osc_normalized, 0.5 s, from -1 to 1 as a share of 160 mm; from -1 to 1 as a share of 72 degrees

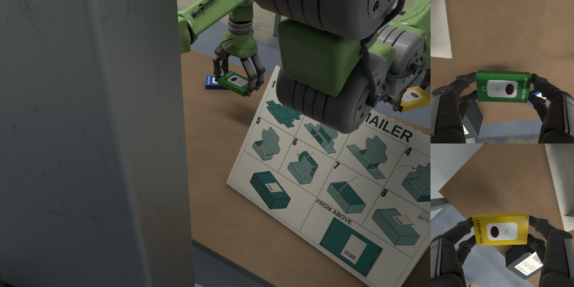R 591 -376 949, 0 0 -100, -69 73 0, 87, tips 18 -54 147, 18 50 147, -18 50 147, -18 -53 146. L 564 44 902, 1 0 -100, 31 95 1, 87, tips 19 54 147, 18 -49 147, -18 -50 147, -18 53 147. Base. Camera -297 -247 1494, 69 28 -67, 38 -92 0

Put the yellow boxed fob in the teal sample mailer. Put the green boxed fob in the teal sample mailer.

[-0.013, 0.031, 0.385, -0.002, 0.001, 0.297, -0.15, 0.000, 0.000, 0.000, 0.000, 0.000, 0.000, 0.000, 0.000, 0.000, 0.000, 0.000, 0.000, -0.277, 0.186, 0.078, 0.002, 0.005, -0.456, -0.15, 0.000, 0.000, 0.000, 0.000, 0.000, 0.000, 0.000, 0.000, 0.000, 0.000, 0.000, 0.000, 0.000, 0.000, 0.000]
